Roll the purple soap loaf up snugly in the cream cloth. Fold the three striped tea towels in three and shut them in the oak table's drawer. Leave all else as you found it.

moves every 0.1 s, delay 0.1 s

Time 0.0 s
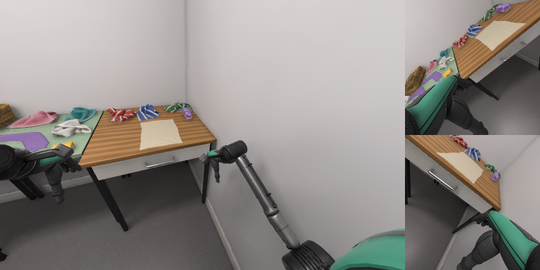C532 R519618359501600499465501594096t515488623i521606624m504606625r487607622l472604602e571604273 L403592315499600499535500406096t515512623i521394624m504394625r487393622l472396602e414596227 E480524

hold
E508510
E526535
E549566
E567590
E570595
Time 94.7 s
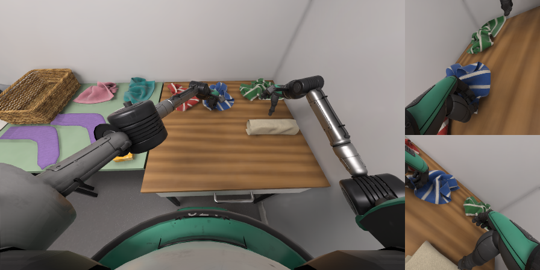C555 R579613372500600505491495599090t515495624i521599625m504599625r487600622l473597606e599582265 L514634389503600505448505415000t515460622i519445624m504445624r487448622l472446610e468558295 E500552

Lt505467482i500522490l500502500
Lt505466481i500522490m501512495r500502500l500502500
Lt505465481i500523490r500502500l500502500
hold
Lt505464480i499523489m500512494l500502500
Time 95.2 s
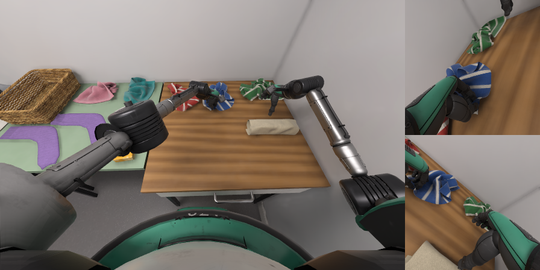C555 R579613372500600505491495599090t515495624i521599625m504599625r487600622l473597606e599582265 L514634389503600505448506415000t516461623i520447625m505446625r487451622l472449610e469558295 E500552

Li499523488r500501499
L499501500t505463479i499524488
L499498500m500512494
L499496498500500500500
L498492497
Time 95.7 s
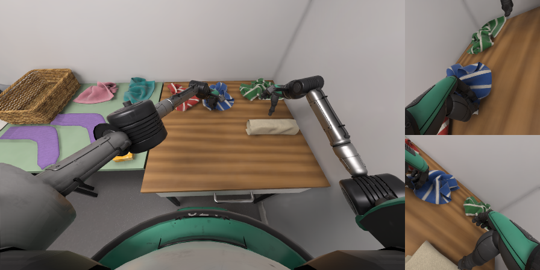C555 R579613372500600505491495599090t515495624i521599625m504599625r487600622l473597606e599582265 L513633389503600505448505415000t516461623i521447626m503447625r487453621l472451610e468558295 E500552

L498489495501500499500m502512494
L498486496
L498487496501500499500m502512495e476497505
L499486497e480495504
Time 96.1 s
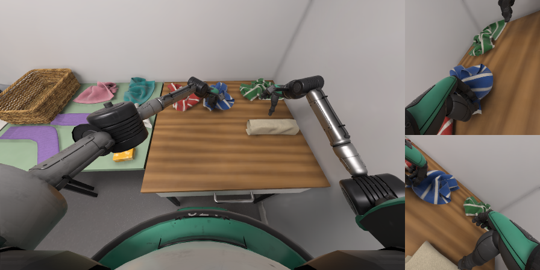C555 R579613372500600505491495599090t515495624i521599625m504599625r487600622l473597606e600582265 L513629388503600506448507415000t516461623i521447626m503447625r487453621l472451610e456560296 E500552

L498487496e483496502
L498488497501500500500t505462479i498525488e487497501
L498491497
Lm503512494
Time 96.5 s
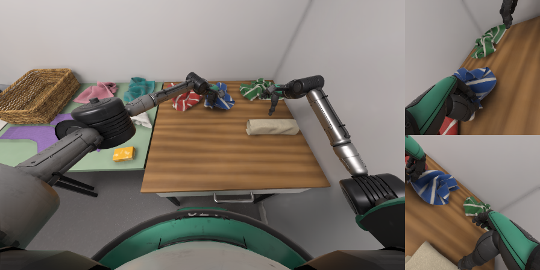C555 R579613372500600505491495599090t515495624i521599625m504599625r487600622l473597606e599582265 L512624386504600507448508415000t517461623i521447626m502448625r487453621l472451610e448559297 E500552

Lt504462478i497526487
hold
Lm499513493
hold
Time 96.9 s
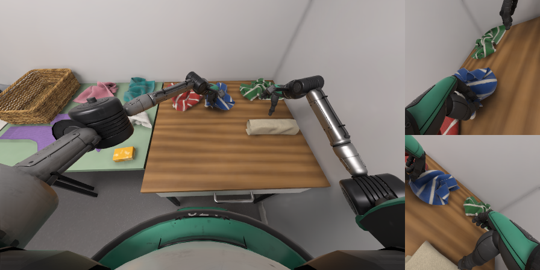C555 R579613372500600505491495599090t515495624i521599625m504599625r487600622l473597606e599582264 L512624386504600507448508415000t518460623i522446626m507448626r487453621l472451610e447558297 E500552

hold
Lt503462478
hold
Lt503462478
L500499500i496527487
Rt500502500i500497500m500497500r500499500l499497501 L500498500500500499500
R497498498501498500500t500508500i500492500m500492500r500493500l500492503 L499492498501500499500
